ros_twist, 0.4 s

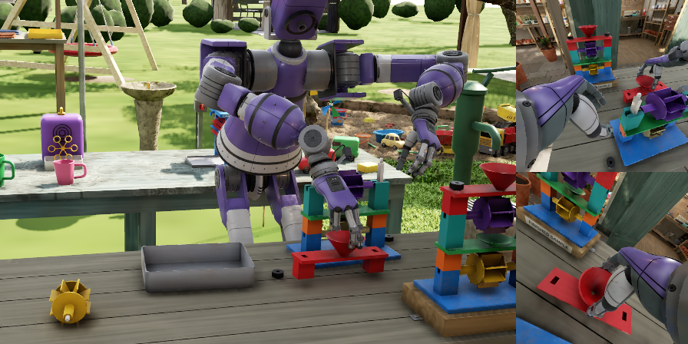R 689 -81 113, -1 10 -100, 100 6 0, 79, tips 15 1 125, 24 97 127, 7 92 125, -11 43 56. L 513 169 212, 3 -50 -87, -100 -5 0, 43, tips 15 -18 124, 24 -76 125, 6 -76 125, -10 -40 66. Base. Camera 2098 -792 665, -91 32 -25, 32 95 4

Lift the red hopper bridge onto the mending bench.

right_twist: {linear: {x: 0.000, y: -0.002, z: -0.013}, angular: {x: 0.03, y: 0.00, z: 0.00}}
right_gripper: {position: 0.064}
right_thumb: {thumb_x: 0.000, thumb_y: 0.000, thumb_z: 0.000}
right_index: {index_x: 0.000, index_y: 0.000, index_z: 0.000}
right_middle: {middle_x: 0.000, middle_y: 0.000, middle_z: 0.000}
right_ring: {ring_x: 0.000, ring_y: 0.000, ring_z: 0.000}
left_twist: {linear: {x: 0.000, y: 0.000, z: 0.000}, angular: {x: 0.00, y: 0.00, z: 0.00}}
left_gripper: {position: 0.043}
left_thumb: {thumb_x: 0.000, thumb_y: 0.000, thumb_z: 0.000}
left_index: {index_x: 0.000, index_y: 0.000, index_z: 0.000}
left_middle: {middle_x: 0.000, middle_y: 0.000, middle_z: 0.000}
left_ring: {ring_x: 0.000, ring_y: 0.000, ring_z: 0.000}
cmd_vel: {linear: {x: 0.000, y: 0.000}, angular: {z: 0.000}}
